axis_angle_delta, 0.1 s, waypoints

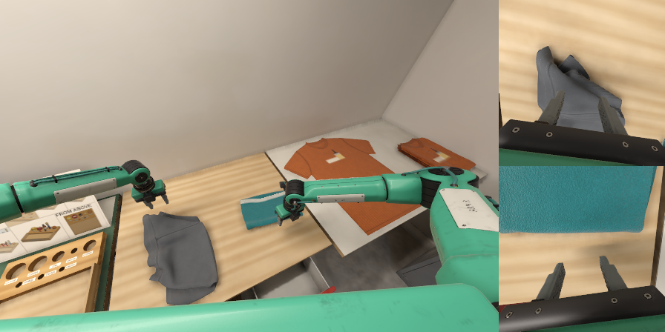R 470 -189 246, 0 0 -100, 37 -93 0, 56. L 559 372 294, 1 0 -100, 34 -94 1, 54. Base. Camera 137 -4 939, 70 -4 -71, -6 -100 0

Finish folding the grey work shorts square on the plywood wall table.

right position: 0.0 0.0 0.0; rotation: -0.02 -0.01 1.00 1.0
left position: 0.9 -1.8 0.0; rotation: 0.13 0.28 0.95 0.4; gripper: 5.5
base: -0.1 0.5 0.8
